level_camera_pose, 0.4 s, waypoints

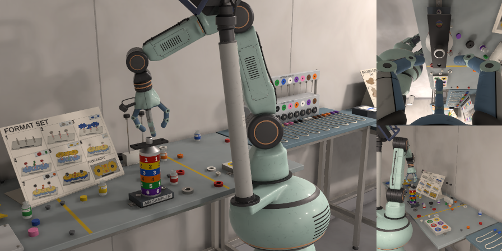R -129 433 1481, 16 98 12, -9 -10 99, 64, tips 0 -40 141, 34 20 140, -34 20 140. Base. Camera 1539, -1 27 96, 100 2 0
R468608620516598512491490599064t500500500i500500500m500500500 B500500500

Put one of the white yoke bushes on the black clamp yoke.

R468608620516598512491490599142t500460506i536520507m464520507
